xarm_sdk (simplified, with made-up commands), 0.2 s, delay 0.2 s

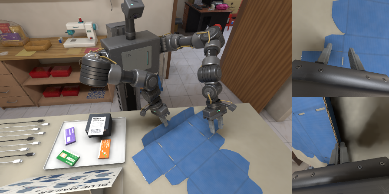R 539 -46 895, 41 21 -89, -89 -9 -44, 3. L 714 144 932, 48 -1 -87, -3 -100 -1, 45. Base. Camera 905 -374 1544, -64 36 -68, 50 87 -1
right.set_servo_cartesian([538.9, -46.3, 895.1, -153.7, 9.0, -80.1])
right.set_gripper_position(20)
left.set_servo_cartesian([714.1, 143.6, 931.5, -179.6, -29.0, -1.8])
left.set_gripper_position(348)
base.move(0.0, 0.0, 0.0)

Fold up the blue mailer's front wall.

right.set_servo_cartesian([537.1, -25.8, 895.0, -153.7, 9.0, -80.7])
right.set_gripper_position(23)
left.set_servo_cartesian([785.8, 215.5, 933.3, -179.4, -38.0, 1.4])
left.set_gripper_position(266)
base.move(0.2, 0.0, 0.0)
